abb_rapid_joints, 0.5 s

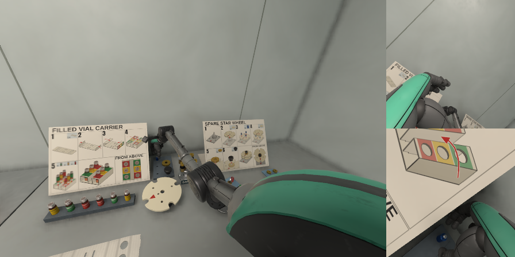R joints 57 20 -2 47 18 -64 -7, 691 -391 909, 0 0 -100, 99 -10 0, 42, tips 15 18 124, 24 75 125, 6 76 126, -10 41 67, -21 39 60. L joints 36 24 4 112 99 -66 48, 461 110 1292, -24 -97 1, -95 23 -19, 96, tips 15 12 123, 21 -106 124, 4 -106 125, -13 -107 122, -28 -104 102. Torso joints 297. Base. Head -46 22. Camera 99 -66 1386, 62 -67 -41, -71 -70 5
T_ROB_R: MoveAbsJ [56.6,19.7,-1.7,46.8,17.7,-63.8,-7.0], vmax, fine, tool0;
T_ROB_R: g_MoveTo 42.3;
T_ROB_R: Set_thumb [15.0,18.2,124.4];
T_ROB_R: Set_index [24.2,75.4,125.1];
T_ROB_R: Set_middle [6.4,75.7,125.7];
T_ROB_R: Set_ring [-9.7,40.6,66.5];
T_ROB_R: Set_little [-21.1,38.9,59.7];
T_ROB_L: MoveAbsJ [35.8,23.5,4.3,112.5,98.6,-66.0,47.7], vmax, fine, tool0;
T_ROB_L: g_MoveTo 96.0;
T_ROB_L: Set_thumb [15.1,12.0,123.1];
T_ROB_L: Set_index [21.1,-105.7,124.2];
T_ROB_L: Set_middle [4.0,-106.2,125.3];
T_ROB_L: Set_ring [-12.6,-106.9,121.5];
T_ROB_L: Set_little [-28.1,-104.4,102.2];
Set_torso [297.0];
Set_base [0.0,0.0,0.0];
Set_head [-45.7,21.6];

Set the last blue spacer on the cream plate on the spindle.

T_ROB_R: MoveAbsJ [56.5,19.4,-1.8,44.3,17.8,-60.9,-7.6], vmax, fine, tool0;
T_ROB_R: g_MoveTo 24.7;
T_ROB_R: Set_thumb [15.0,29.2,124.4];
T_ROB_R: Set_index [23.2,64.4,125.1];
T_ROB_R: Set_middle [6.5,63.7,124.7];
T_ROB_R: Set_ring [-9.8,40.7,66.0];
T_ROB_R: Set_little [-20.9,38.8,59.7];
Set_base [-0.1,-0.1,0.0];
